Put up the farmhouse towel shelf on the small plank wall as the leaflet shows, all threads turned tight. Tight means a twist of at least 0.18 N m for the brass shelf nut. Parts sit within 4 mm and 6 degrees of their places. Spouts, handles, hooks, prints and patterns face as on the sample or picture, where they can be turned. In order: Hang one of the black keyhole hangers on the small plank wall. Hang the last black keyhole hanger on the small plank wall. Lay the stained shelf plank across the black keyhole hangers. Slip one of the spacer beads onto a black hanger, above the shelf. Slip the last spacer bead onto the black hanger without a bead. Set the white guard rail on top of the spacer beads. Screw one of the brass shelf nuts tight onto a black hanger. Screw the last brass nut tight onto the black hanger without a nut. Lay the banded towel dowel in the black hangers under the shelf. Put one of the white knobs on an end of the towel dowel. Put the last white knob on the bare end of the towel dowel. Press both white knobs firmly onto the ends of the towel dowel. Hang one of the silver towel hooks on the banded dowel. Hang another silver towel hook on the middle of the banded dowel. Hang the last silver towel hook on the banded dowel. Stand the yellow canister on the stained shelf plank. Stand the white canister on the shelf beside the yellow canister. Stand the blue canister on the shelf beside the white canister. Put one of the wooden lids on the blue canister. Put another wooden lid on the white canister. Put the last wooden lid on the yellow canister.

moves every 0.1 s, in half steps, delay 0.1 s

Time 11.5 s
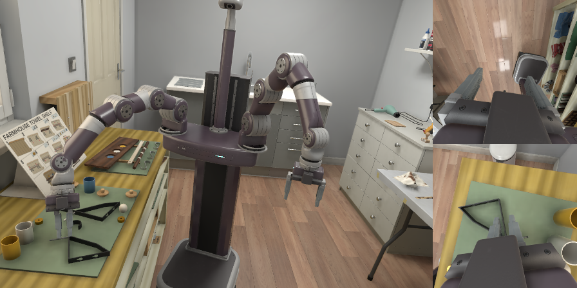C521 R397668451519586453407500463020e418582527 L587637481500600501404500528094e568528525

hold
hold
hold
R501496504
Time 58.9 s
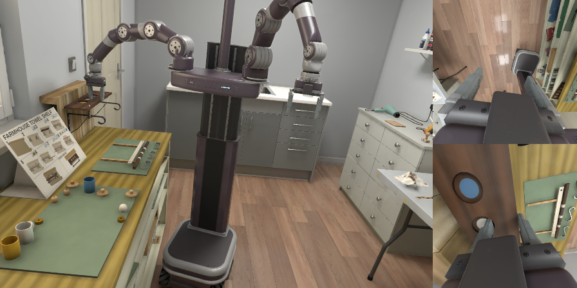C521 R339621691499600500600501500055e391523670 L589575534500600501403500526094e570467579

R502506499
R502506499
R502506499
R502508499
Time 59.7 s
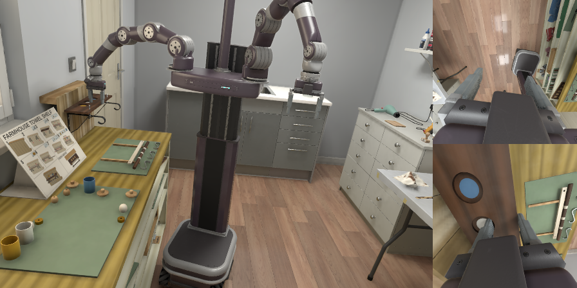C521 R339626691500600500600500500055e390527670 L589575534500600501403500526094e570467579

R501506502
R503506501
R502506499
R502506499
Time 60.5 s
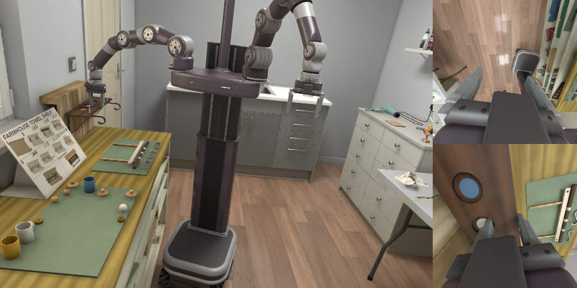C521 R339631691500600500600500500055e390531670 L589575534500600501403500526094e570467579

R500500500
R502500499501500502500
hold
hold
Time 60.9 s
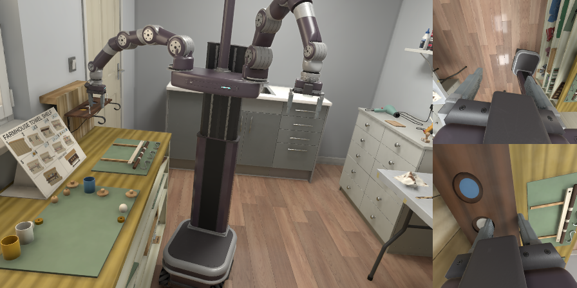C521 R339632691499600500600501500055e390532670 L589575534500600501403500526094e570467579

hold
R502500499500500500513
hold
hold
hold
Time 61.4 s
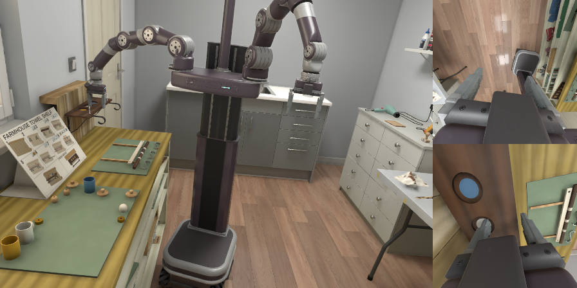C521 R339632691499600500600501500068e390532670 L589575534500600501403500526094e570467579

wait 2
R502494499
R502484499
R504472492500496500500
R505462477501490502500
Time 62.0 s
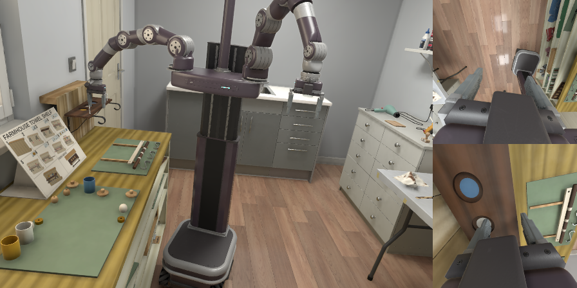C521 R339631691499600500600501500068e390531670 L589575534500600501403500526094e570467579

R510466448502480506500
R514476415504466507500
R515486394505456509500
R515492386505452509500
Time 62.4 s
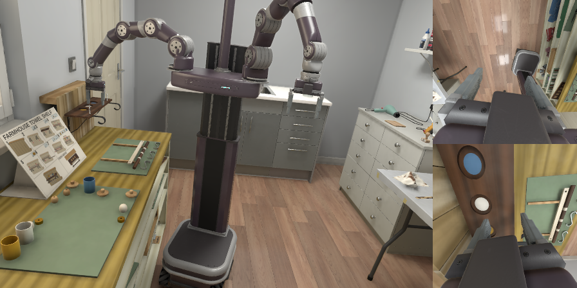C521 R340624680495600501599505516068e390519664 L589575534500600501403500526094e570467579

R516494383505450509500
R518496382503448509500
R518496382503446509500
R515494381503446509500
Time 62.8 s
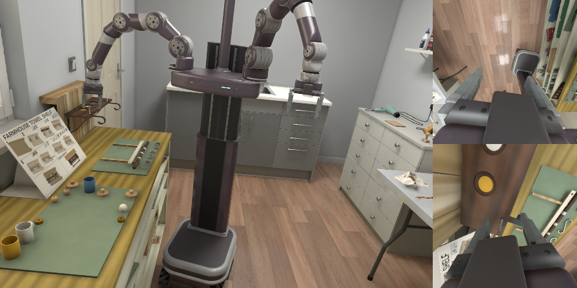C521 R344623655487599502585510552068e392510649 L589575534500600501403500526094e570467579

R515494379504444511500
R515494381502444512500
R515494381502446512500
R517494380504446511500
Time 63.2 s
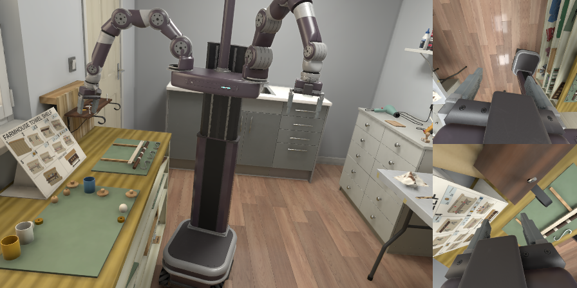C521 R347622629478598498555514582068e394506633 L589575534500600501403500526094e570467579

R517494379502446512500
R516496377502446512500
R516494377502446512500
R517494374502446512500
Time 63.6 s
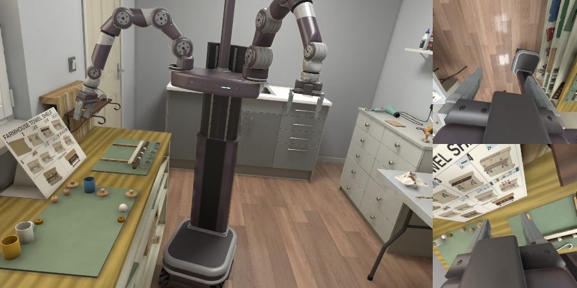C521 R351622603472595491517514598068e398506619 L589575534500600501403500526094e570467579

R517494374503448514500
R519494372501450515500
R519492374501452515500
R520494375501452515500
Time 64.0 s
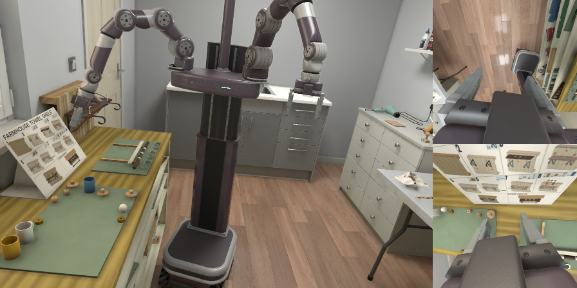C521 R354621576468593481477512597068e403508605 L589575534500600501403500526094e570467579

R521494373501452516500
R522494375499454517500
R520494384499460515500
R517494399500466513500
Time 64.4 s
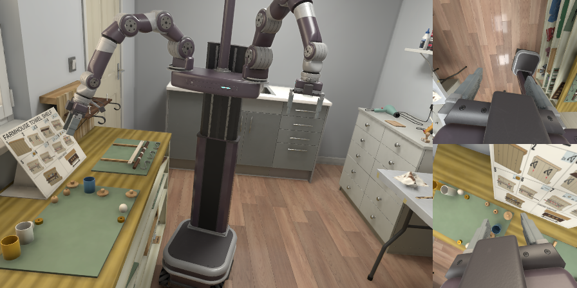C521 R358619549466589470443505582068e409512594 L590575534500600501403500526094e570467579

R514494422499472511500
R510494448498482507500
R506496475499490503500
hold
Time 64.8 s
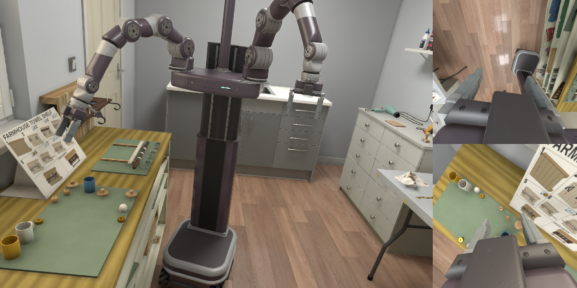C521 R361619532466587464428500569068e412516586 L590575534500600501403500526094e570467579

R502498499
R500500500498500501500
hold
R501498502
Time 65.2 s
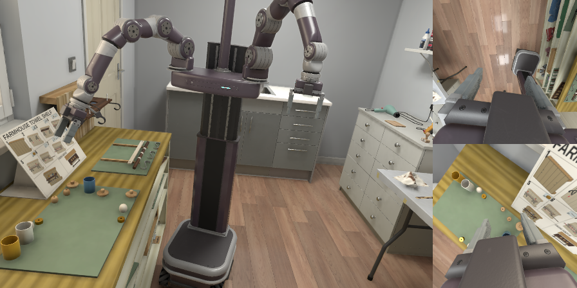C521 R362619530466586463426500567068e412516585 L590575534500600501403500526094e570467579

R501500502 L501502502
R501506502e507520508 L501508502e503506495
R501518502e507532508 L501518502e503516495
R501528504e503534501 L501530504e502526493
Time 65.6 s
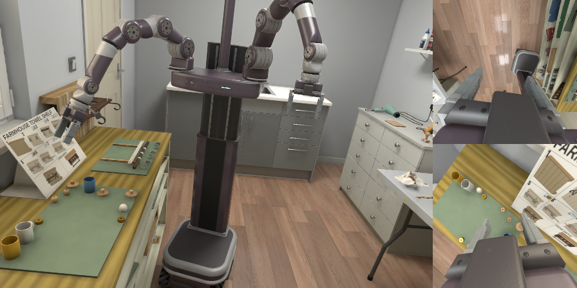C521 R362620530466586463426500568068e412518586 L590576534500600501403500526094e570468578

R501532504e499534498 L501534504e502528493
R501526502e499528498 L501526502e501526497
R501522502e499526498 L501522502e500524500
R499520503e500524500 L501522502e500524500
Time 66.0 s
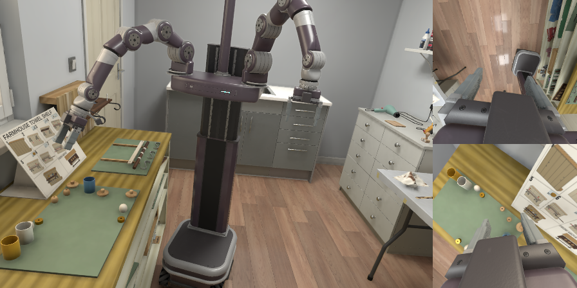C521 R362626530466586463426500568068e412525586 L590583534500600501403500526094e570473577

R499520503e500524500 L501522502e499524498
R501522502e499526498 L501522502e499524498
R501520502e500524500 L503520501e500524500
R501520502e500524500 L503520501e500524500
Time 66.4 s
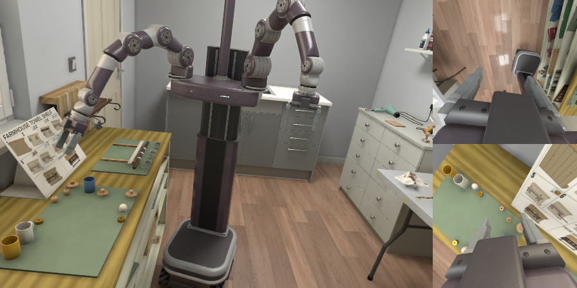C521 R362632530466586463426500568068e412530586 L589588534500600501403500526094e570479577

R501522502e499526498 L501524502e499524498
R501522502e499526498 L501524502e499524498
R501520502e500524500 L501520504e500524500
R501522502e500526500 L501522504e500524500
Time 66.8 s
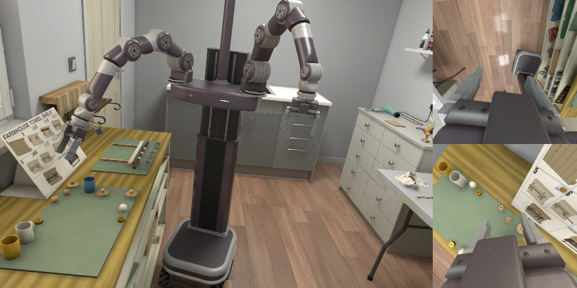C521 R362637530466586463426500568068e412535586 L590593534500600501403500526094e570484577

R501522504e500526500 L501522502e499524498
R501520504e500524500 L501520502e499524498
R501518502e499522498 L501520502e500522500
R501520502e499524498 L501520502e500522500
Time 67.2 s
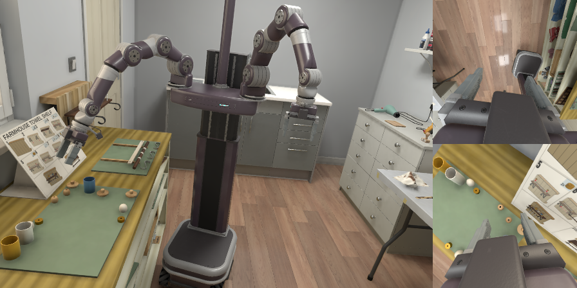C521 R362642530466586463426500568068e412540586 L590598534500600501403500526094e570489577

R501520502e499524498 L501520502e500522500
R501520502e500524500 L501520502e500522500
R501522502e500526500 L501524502e501524497
R501522502e499526498 L501524502e501524497
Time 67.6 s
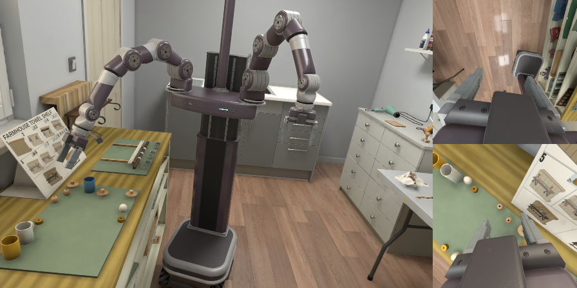C521 R362647530466586463426500568068e412545586 L590603534500600501403500526094e570494577

R501520502e499522498 L501520502e500522500
R501518502e500522500 L501518502e500522500
R501518502e500522500 L501520504e500522500
R499518503e500522500 L501518504e500522500
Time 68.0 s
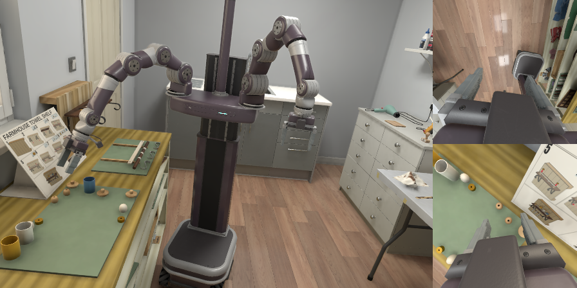C521 R362652530466586463426500568068e412550586 L590608534500600501403500526094e570499577

R501520502e500524500 L501520502e499522498
R501520502e500522500 L501520502e499522498
R501520502e499524498 L501522502e499524498
R501522502e500524500 L501522502e499524498
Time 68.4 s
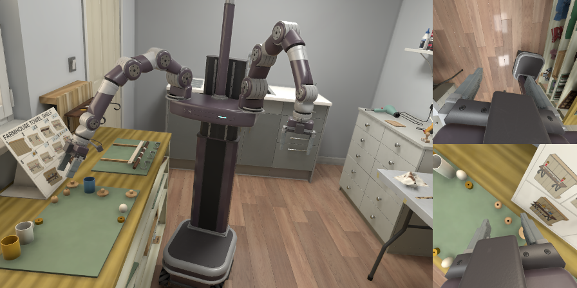C521 R362657530466586463426500568068e412555586 L590613534500600501403500526094e570504577

R501520502e500524500 L501522502e499524498
R501518502e500522500 L501520502e500522500
R501518502e500522500 L501518502e500522500
R501520502e500522500 L501520502e500522500
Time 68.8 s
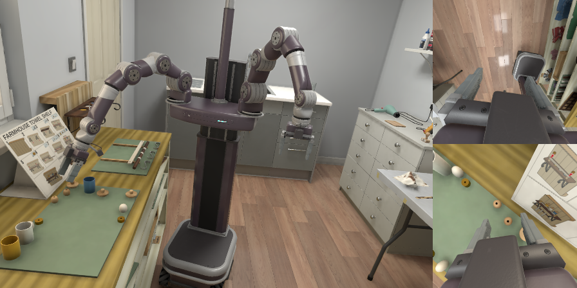C521 R362662530466586463426500568068e412560586 L590618534500600501403500526094e570509577

R501520502e500524500 L501522502e499524498
R501522502e500526500 L501522502e499524498
R499520503e500524500 L503520501e500522500
R501518502e500520500 L503518501e500522500
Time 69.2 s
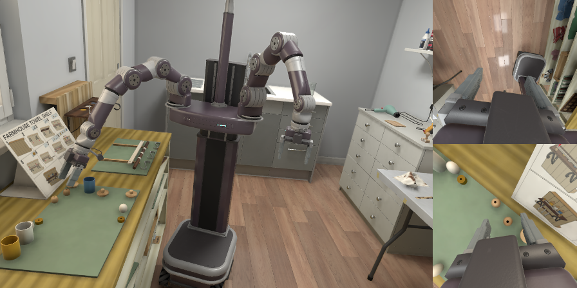C521 R362666530466586463426500568068e412565586 L589623534500600501403500526094e570514577

R501508502e500514500 L501510502e497518505
Re500506500 Le497510505
hold
hold
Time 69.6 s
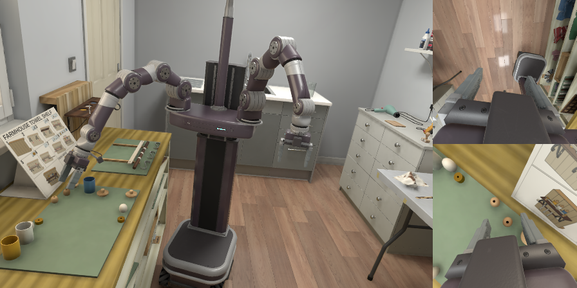C521 R362669530466586463426500568068e413568586 L590625534500600501403500526094e570517578

R501500502
R501500502500500500473
R499510504
R498528507
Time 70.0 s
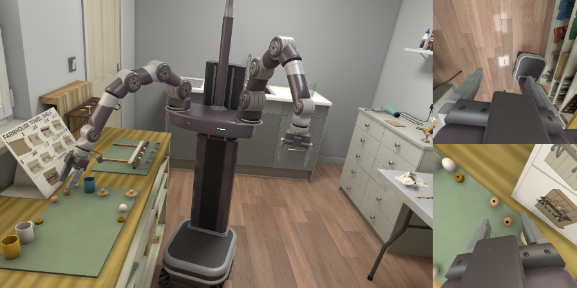C521 R362669530466586463426500567068e413568586 L590625534500600501403500526094e570517578

R500536506
R499534503
R501528502
R501518502
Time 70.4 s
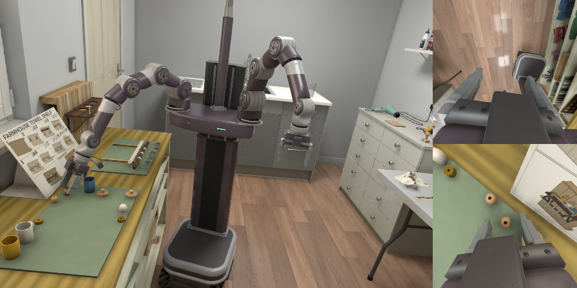C521 R361677531466586463426500568047e412574586 L590625534500600501403500526094e570517578

R501512504
R501506502
hold
hold
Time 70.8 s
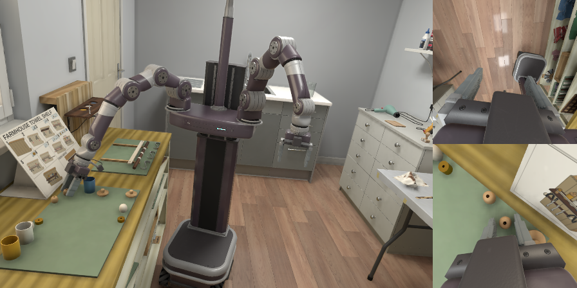C521 R361680531466586463426500568041e411577586 L590625534500600501403500526094e570517578

hold
hold
R499498503
R499498504
R499498504
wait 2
